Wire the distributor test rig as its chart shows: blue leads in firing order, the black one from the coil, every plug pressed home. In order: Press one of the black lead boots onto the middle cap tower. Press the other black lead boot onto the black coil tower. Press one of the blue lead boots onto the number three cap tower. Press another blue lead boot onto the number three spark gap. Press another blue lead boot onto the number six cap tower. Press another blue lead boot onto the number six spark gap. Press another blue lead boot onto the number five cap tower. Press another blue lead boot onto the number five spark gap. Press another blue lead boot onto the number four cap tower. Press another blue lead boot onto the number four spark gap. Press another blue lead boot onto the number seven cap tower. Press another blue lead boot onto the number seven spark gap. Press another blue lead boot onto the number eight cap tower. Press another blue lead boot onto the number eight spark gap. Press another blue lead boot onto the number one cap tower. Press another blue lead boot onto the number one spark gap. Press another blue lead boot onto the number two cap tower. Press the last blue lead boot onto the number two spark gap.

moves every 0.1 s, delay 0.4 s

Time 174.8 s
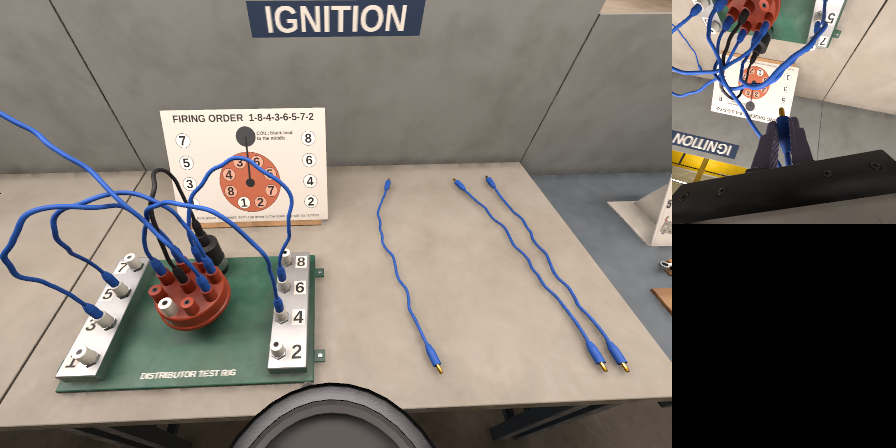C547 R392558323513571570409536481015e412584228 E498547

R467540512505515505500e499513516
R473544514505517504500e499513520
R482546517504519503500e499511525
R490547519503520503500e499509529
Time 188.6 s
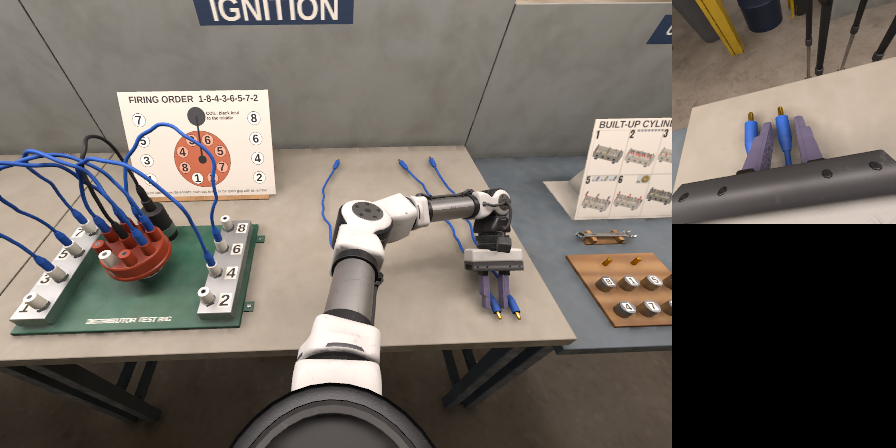C547 R591657331502564423400501498028e512597335 E498547

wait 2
R500491500
R500481500
R496469500501500500500
R489462499503502499500e483475506
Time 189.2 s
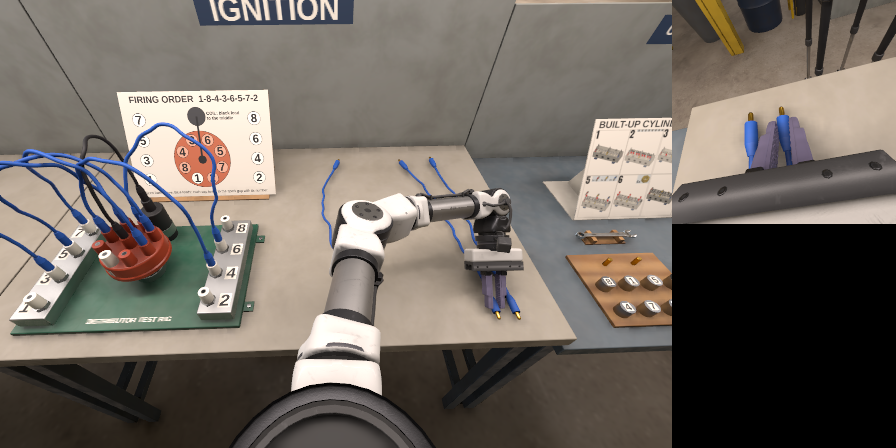C547 R591657331502564423400501498015e512597335 E498547

R473459498509505498500
R457462497515507498500
R446465497518508497500
R443469497518509497500e439461492
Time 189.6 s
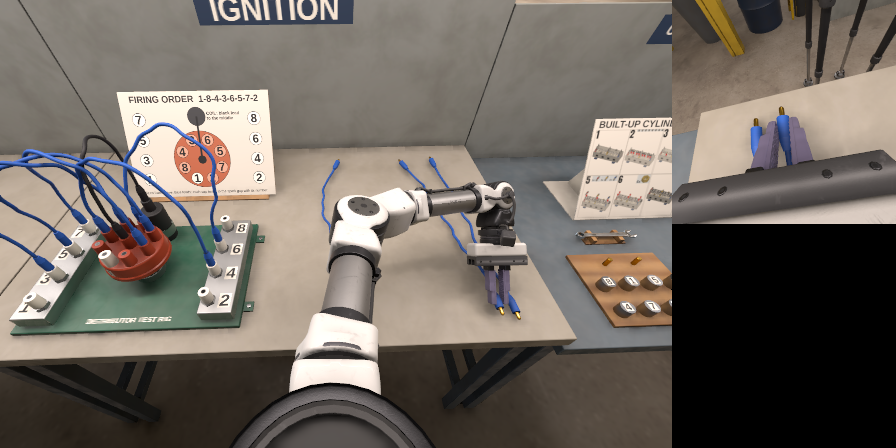C547 R591650330502565424400501498015e510594336 E498547

R440474497517508498500e440462486
R439478497516506498500e437467479
R437481498516505498500e437473473
R437483498515504498500e436476466
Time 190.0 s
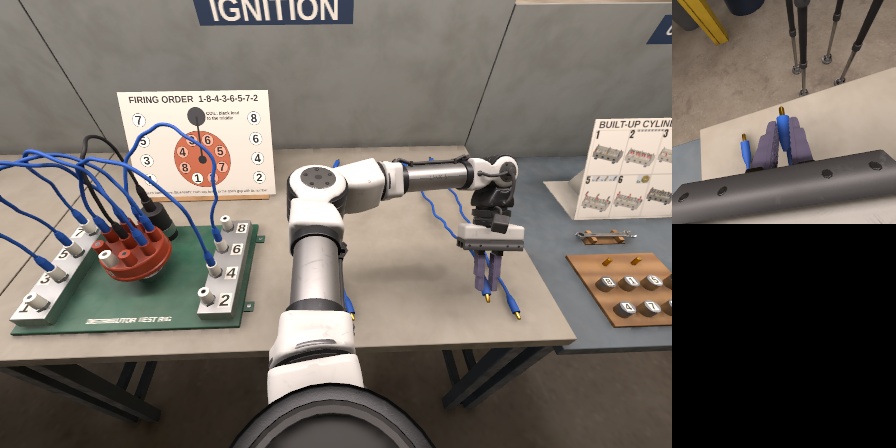C547 R572632329498580440401505509015e484575336 E498547

R437485498515503498500e438481460
R436486498514502499500e439484453
R436486498514501499500e442486446
R436487498514501499500
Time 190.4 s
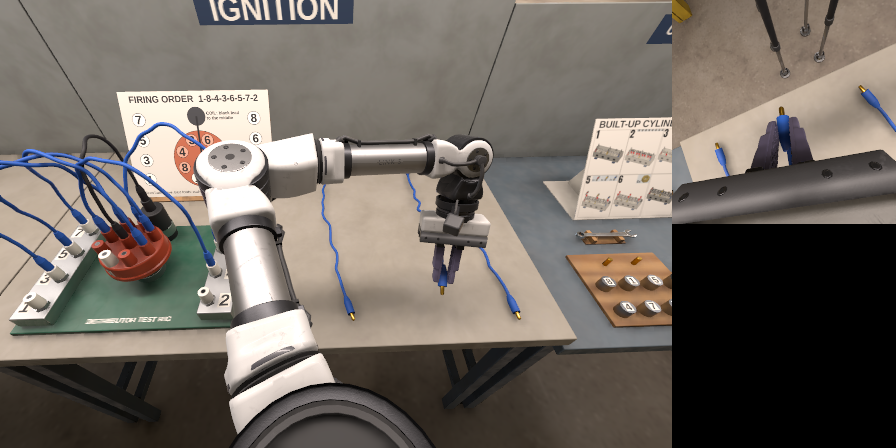C547 R550624328497591459402505518015e464565329 E498547

R436488498514501499500
R436489498513501499500
R435489498513500500500e461506425
R435489498513500500500e468509421
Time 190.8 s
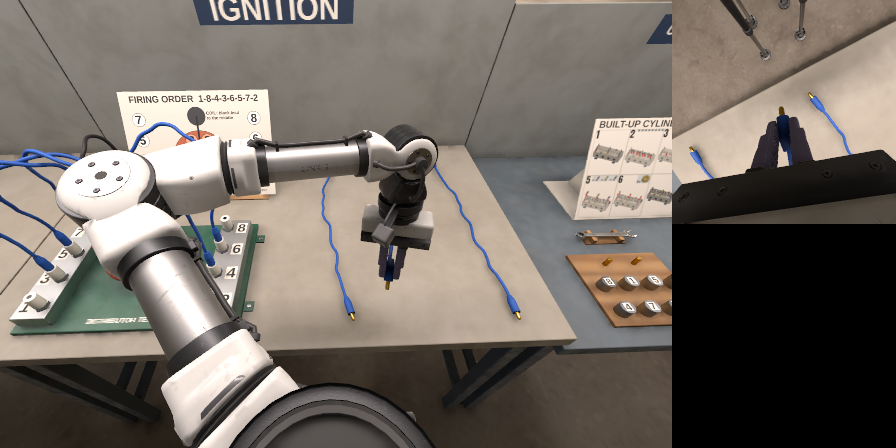C547 R523618328499598479402504521015e438558310 E498547

R436489498513500500500e475515420
R436490498513500500500e483522422
R436490499513500500500e490527425
R436490499513500500500e497529430
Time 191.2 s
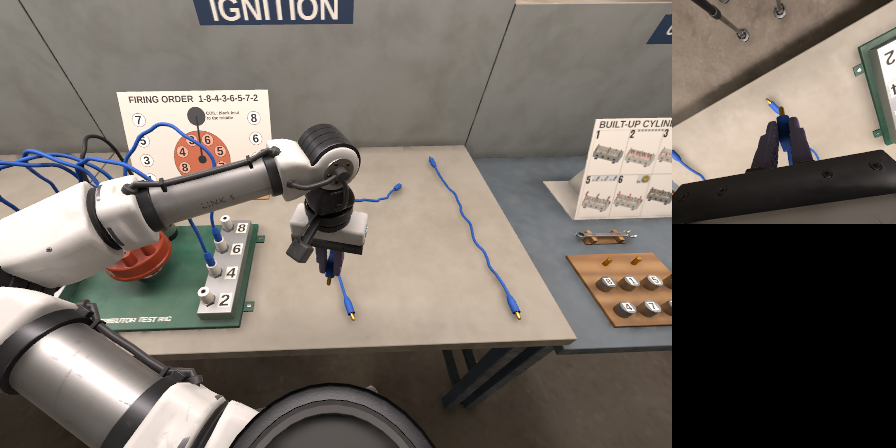C547 R496613327501600499403501523015e418559281 E498547

R436490499513500499500e503530435
R435490499513500499500e508531445
R435491500513500499500e510531453
R436491501513500500500e511528464
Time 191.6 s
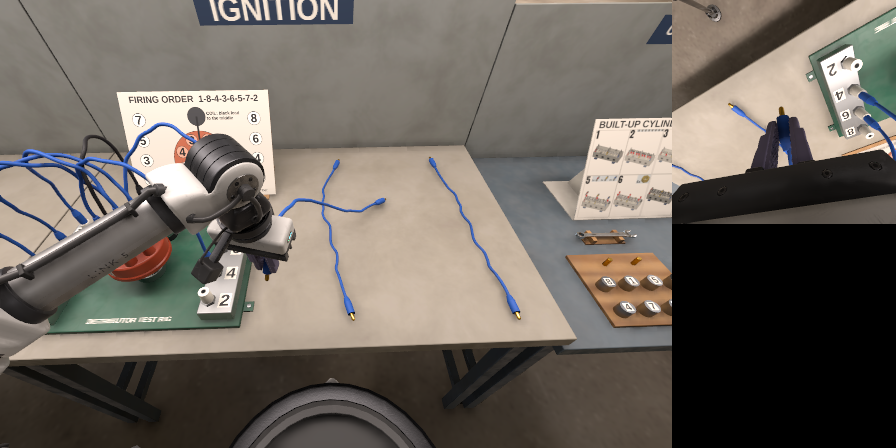C547 R469609327502598518403498523015e410568248 E498547

R436491502512500499500e510526473
R435492503512500499500e509524481
R435495505512500499500e506521491
R436495507511499498500e503517499
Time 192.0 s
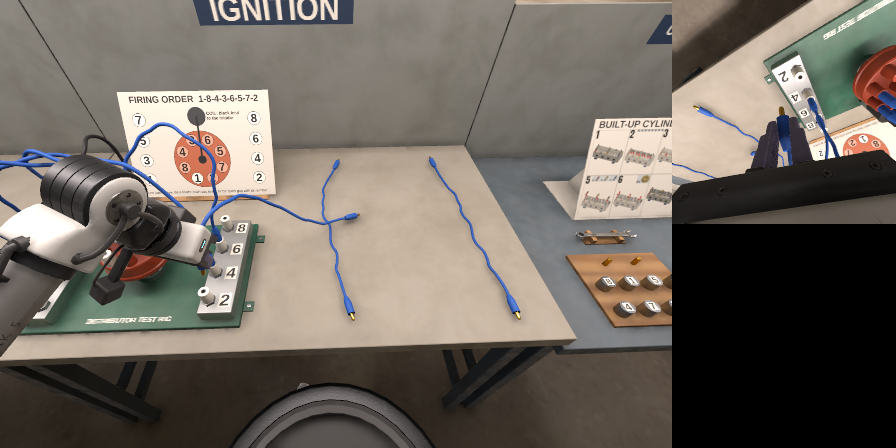C547 R441604327504593537403496523015e413580225 E498547

R437498511510499497500e500515507
R438502516509498497500e496510517
R442509525506496496500e492506528
R448514532504496494500e490501536
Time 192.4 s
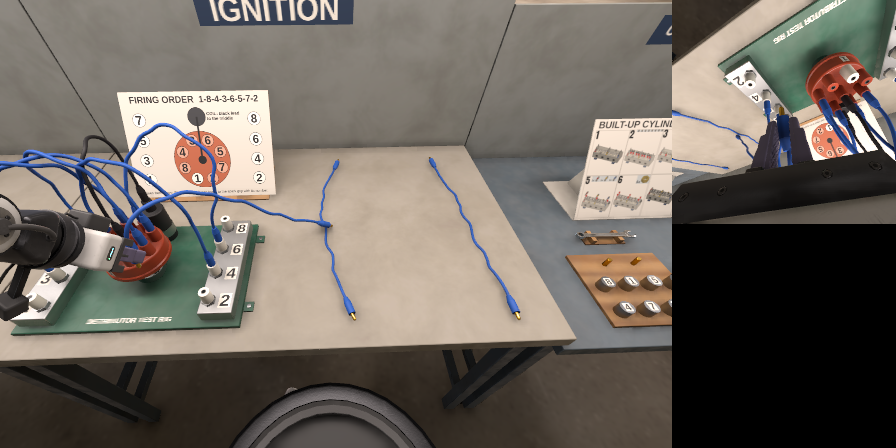C547 R414601328506585552403493522015e416591216 E498547

R462517536502496495500
R476518535501497497500
R490518530
R500517524
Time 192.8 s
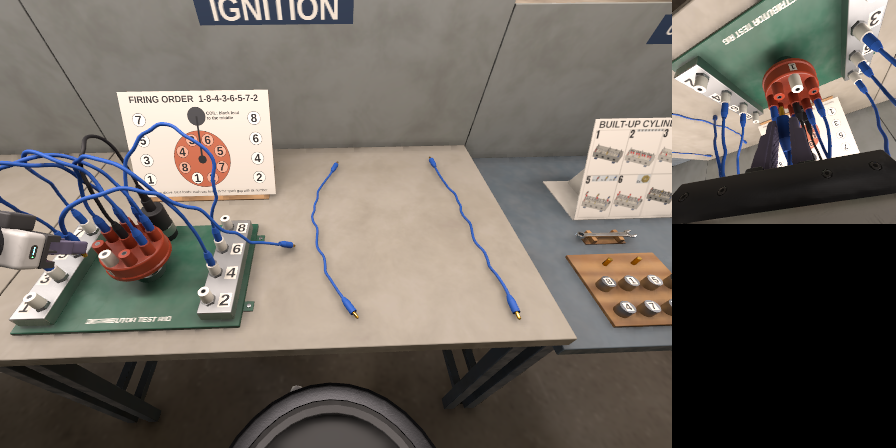C547 R388602335509578562402496519015e415595223 E498547

R504514515
R503510508
hold
hold
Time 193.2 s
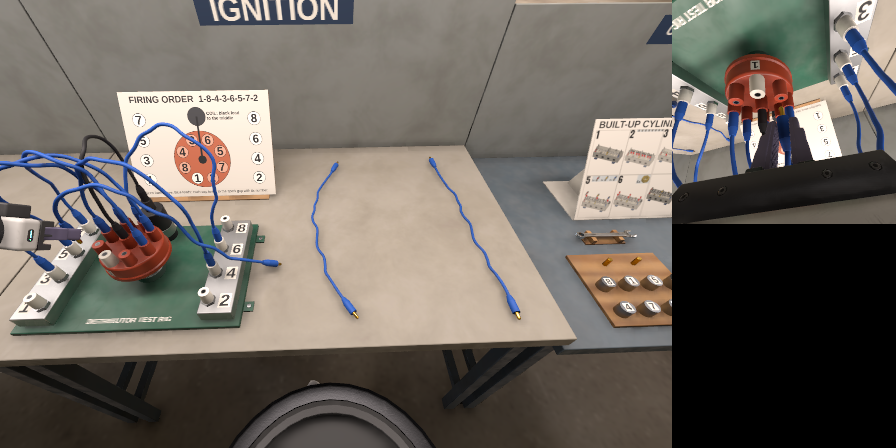C547 R376610348511576564401501515015e412596237 E498547

hold
hold
R500500500
hold
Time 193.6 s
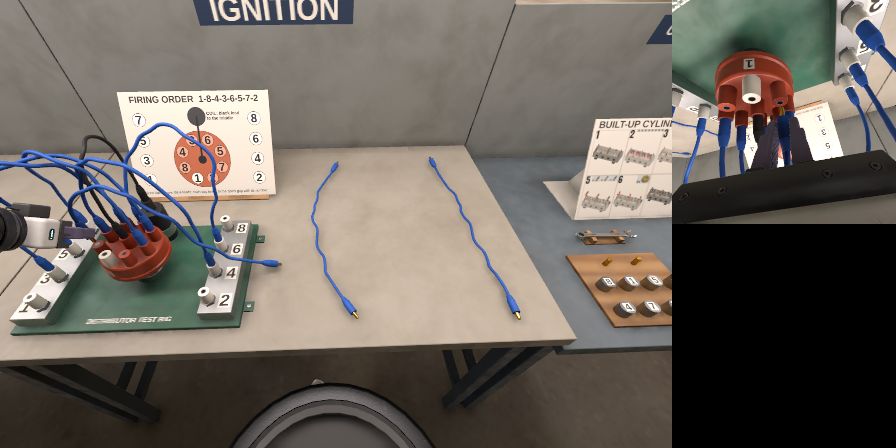C547 R377614352510576564401501515015e412598239 E498547

hold
hold
hold
R500500500501500500500
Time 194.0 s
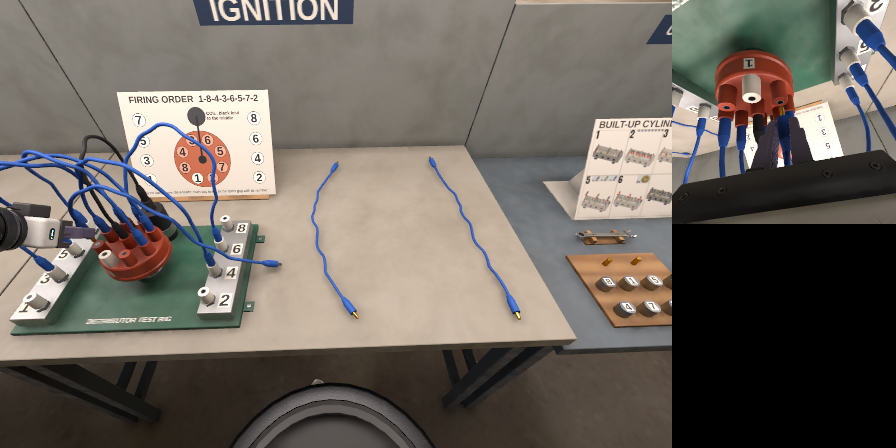C547 R377614352510576564401501515015e412598239 E498547

R501501501502500500500
R501501501502500500500
R501503501502500500500
R500505500
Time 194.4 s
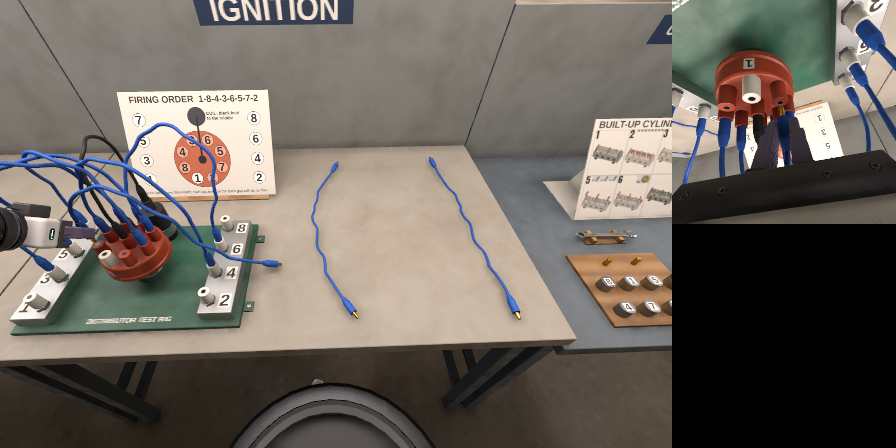C547 R377614352510576564401501515015e412598239 E498547

R500506500e500500498
R500506500
R500506499
R500507499
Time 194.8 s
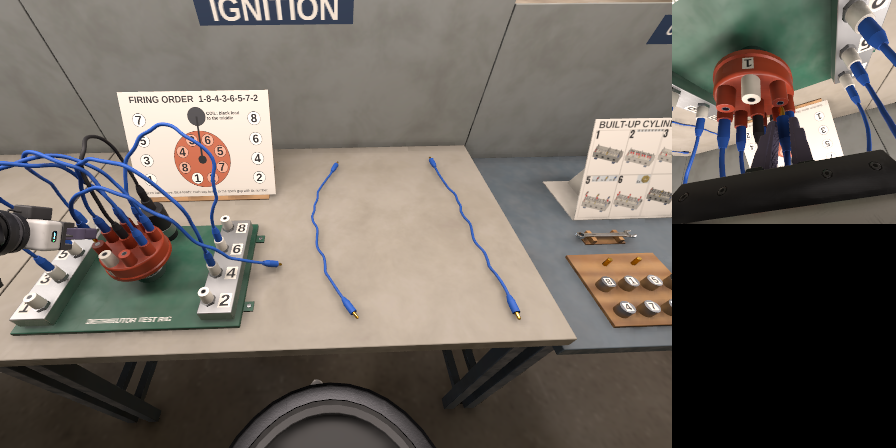C547 R377615352510574566401500515015e413600239 E498547

R500508501
R500508501
R500509501
R500508501
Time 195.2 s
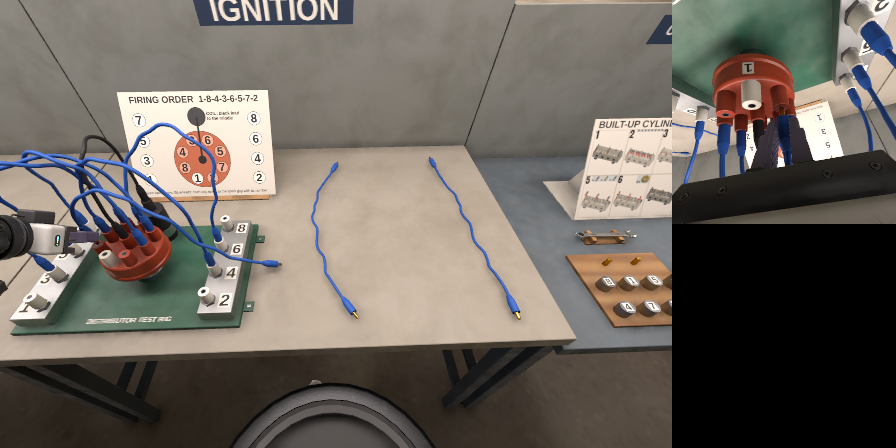C547 R377617352510574567401500515015e413601238 E498547

R500510501
R500512502499500500500
R500514502
R500514502
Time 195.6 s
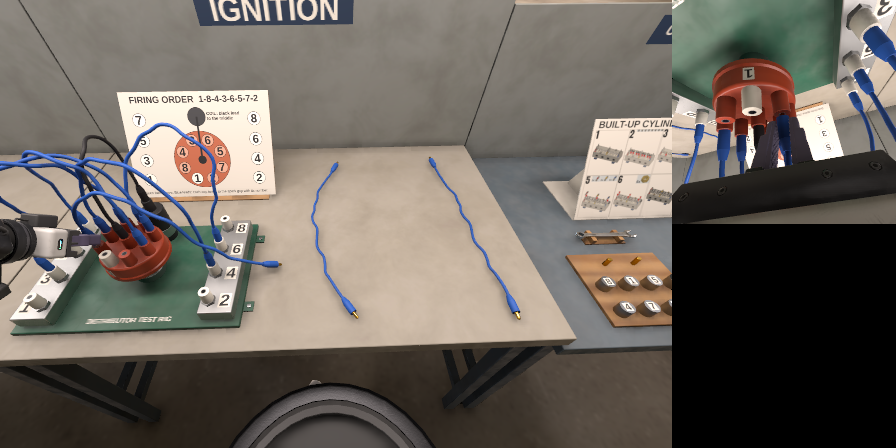C547 R377619352510574567401500515015e413602238 E498547

R500512501
hold
hold
R500506501
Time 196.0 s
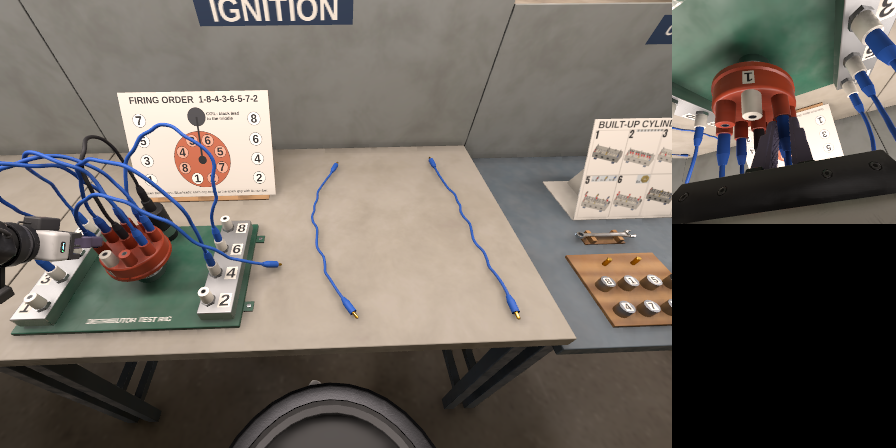C547 R377620352510573567401500515015e414604238 E498547

R500502500498500500513
R500501500
hold
hold
hold
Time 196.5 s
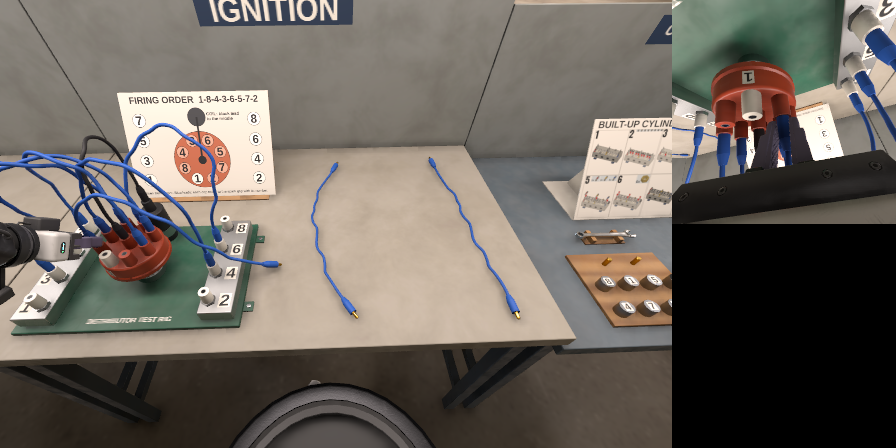C547 R377620352510573567401500515015e414604238 E498547

hold
R500498498
R499494492
R498489484
